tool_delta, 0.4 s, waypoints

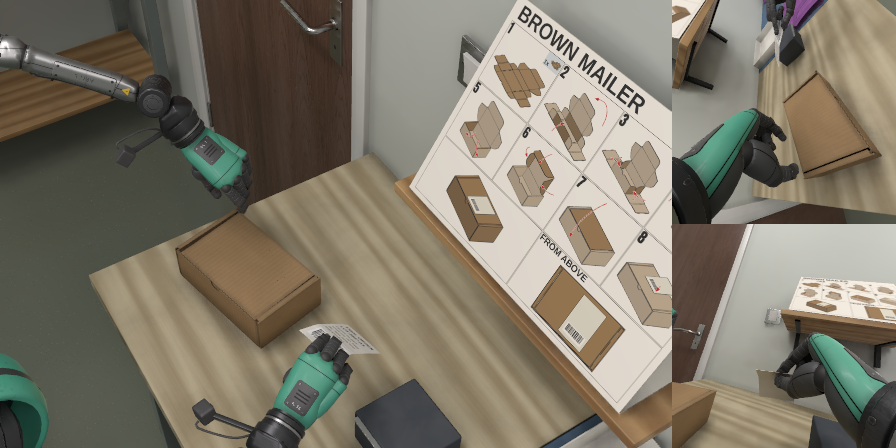R -22 1122 775, 29 41 87, 48 -85 24, 0, tips 15 39 125, 17 50 125, 6 44 67, -10 42 60, -21 40 55. L -186 1132 1070, 14 97 19, -78 -1 62, 25, tips 15 -19 125, 15 -75 125, 6 -44 75, -10 -40 66, -21 -39 60. Base. Camera 2083, 0 74 67, 100 1 0

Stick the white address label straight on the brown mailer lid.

R588490563499506502500t501504499i501496498m500500500r500500499l500501499 L500500500500500500499t500500499i500500500m500500500r500501500l500500499 B500500500
